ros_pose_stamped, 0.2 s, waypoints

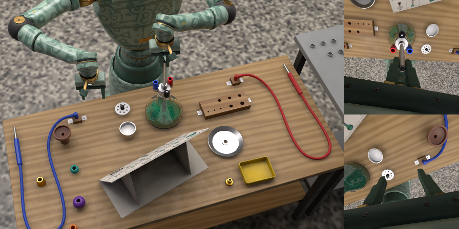R 464 -301 254, 1 0 -100, -22 -98 0, 68. L 469 -10 360, 1 1 -100, -19 -98 -1, 13. Base. Camera 1534 -367 1719, -51 19 -84, 31 95 3
right_pose: {position: {x: 0.4636, y: -0.3011, z: 0.2544}, orientation: {x: 0.994, y: -0.110, z: 0.003, w: 0.001}}
right_gripper: {position: 0.0675}
left_pose: {position: {x: 0.4686, y: -0.0105, z: 0.3596}, orientation: {x: -0.996, y: 0.093, z: -0.004, w: 0.004}}
left_gripper: {position: 0.0133}
base: {forward: 0.0000, left: 0.0000, turn_left: 0.000}

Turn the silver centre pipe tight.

right_pose: {position: {x: 0.4637, y: -0.3015, z: 0.2542}, orientation: {x: 0.994, y: -0.110, z: 0.004, w: 0.001}}
left_pose: {position: {x: 0.4694, y: -0.0118, z: 0.3591}, orientation: {x: -0.996, y: 0.090, z: -0.002, w: 0.002}}
left_gripper: {position: 0.0075}
